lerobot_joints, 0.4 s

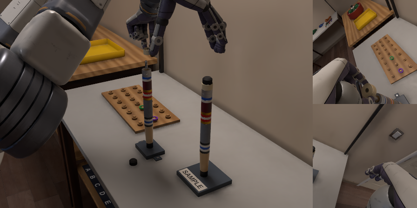R joints 127 39 -83 86 -90 97 -133, 556 -188 1226, 0 0 -100, 100 0 0, 96, tips 15 -12 123, 21 106 124, 4 106 125, -13 107 122, -28 104 102. L joints 136 16 -130 73 117 -115 143, 550 218 1102, 0 0 -100, 31 -95 0, 12, tips 16 -27 124, 16 -64 125, 7 -45 63, -10 -43 56, -22 -42 50. Torso joints 582. Base. Camera 386 -806 1424, 16 88 -44, 98 -19 -3
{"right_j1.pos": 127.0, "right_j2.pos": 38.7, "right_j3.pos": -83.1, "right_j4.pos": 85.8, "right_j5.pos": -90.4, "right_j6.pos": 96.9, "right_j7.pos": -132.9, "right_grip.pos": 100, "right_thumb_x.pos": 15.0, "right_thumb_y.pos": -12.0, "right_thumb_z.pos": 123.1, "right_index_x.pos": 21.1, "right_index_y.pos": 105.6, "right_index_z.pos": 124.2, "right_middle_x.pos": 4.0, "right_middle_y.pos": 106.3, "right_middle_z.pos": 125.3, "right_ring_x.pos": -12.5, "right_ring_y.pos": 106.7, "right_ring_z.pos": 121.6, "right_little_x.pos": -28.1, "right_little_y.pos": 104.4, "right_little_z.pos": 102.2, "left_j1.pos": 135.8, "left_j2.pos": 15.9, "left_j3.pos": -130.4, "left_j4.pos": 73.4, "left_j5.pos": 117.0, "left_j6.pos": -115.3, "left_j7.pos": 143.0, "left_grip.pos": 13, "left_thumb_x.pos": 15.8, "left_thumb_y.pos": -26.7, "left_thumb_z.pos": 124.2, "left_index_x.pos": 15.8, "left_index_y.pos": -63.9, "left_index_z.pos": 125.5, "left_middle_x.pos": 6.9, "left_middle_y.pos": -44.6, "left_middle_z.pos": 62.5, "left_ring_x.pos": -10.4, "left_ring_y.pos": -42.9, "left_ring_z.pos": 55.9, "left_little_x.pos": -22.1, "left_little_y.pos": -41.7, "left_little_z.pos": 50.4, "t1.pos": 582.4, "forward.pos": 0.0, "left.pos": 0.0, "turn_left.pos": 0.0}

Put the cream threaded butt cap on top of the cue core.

{"right_j1.pos": 127.1, "right_j2.pos": 38.7, "right_j3.pos": -83.1, "right_j4.pos": 85.8, "right_j5.pos": -90.4, "right_j6.pos": 96.9, "right_j7.pos": -132.9, "right_grip.pos": 100, "right_thumb_x.pos": 14.9, "right_thumb_y.pos": -12.0, "right_thumb_z.pos": 123.1, "right_index_x.pos": 21.1, "right_index_y.pos": 105.6, "right_index_z.pos": 124.2, "right_middle_x.pos": 3.9, "right_middle_y.pos": 106.3, "right_middle_z.pos": 125.3, "right_ring_x.pos": -12.6, "right_ring_y.pos": 106.7, "right_ring_z.pos": 121.6, "right_little_x.pos": -28.1, "right_little_y.pos": 104.4, "right_little_z.pos": 102.2, "left_j1.pos": 137.2, "left_j2.pos": 10.4, "left_j3.pos": -140.0, "left_j4.pos": 67.5, "left_j5.pos": 129.4, "left_j6.pos": -115.4, "left_j7.pos": 150.1, "left_grip.pos": 0, "left_thumb_x.pos": 17.3, "left_thumb_y.pos": -44.5, "left_thumb_z.pos": 119.2, "left_index_x.pos": 18.1, "left_index_y.pos": -46.8, "left_index_z.pos": 120.1, "left_middle_x.pos": 6.9, "left_middle_y.pos": -44.1, "left_middle_z.pos": 62.8, "left_ring_x.pos": -10.5, "left_ring_y.pos": -43.2, "left_ring_z.pos": 55.9, "left_little_x.pos": -21.4, "left_little_y.pos": -40.8, "left_little_z.pos": 51.0, "t1.pos": 582.2, "forward.pos": 0.0, "left.pos": 0.1, "turn_left.pos": 0.0}
